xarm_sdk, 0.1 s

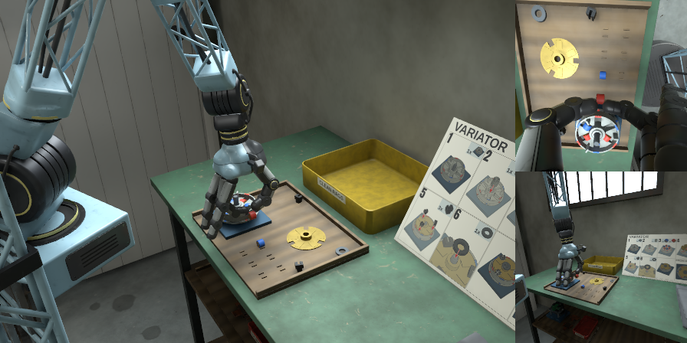R 433 -201 83, -3 -14 -99, -91 40 -3, 7, tips 0 -17 158, 30 109 170, 0 12 160, -30 100 174. Camera -338 -911 759, 66 58 -48, 62 -78 -9
arm.set_servo_cartesian([433.4, -201.3, 83.3, -178.2, -8.0, -114.0])
arm.set_gripper_position(37)
arm.move_thumb(0.0, -17.4, 157.8)
arm.move_index(30.3, 108.5, 170.0)
arm.move_middle(0.0, 12.5, 159.8)
arm.move_ring(-30.3, 100.2, 174.5)

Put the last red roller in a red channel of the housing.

arm.set_servo_cartesian([452.7, -161.9, 83.3, -177.1, -11.3, -114.2])
arm.set_gripper_position(1)
arm.move_thumb(0.0, -12.2, 154.8)
arm.move_index(30.3, 108.5, 170.2)
arm.move_middle(0.0, 4.7, 155.8)
arm.move_ring(-30.3, 100.0, 174.5)
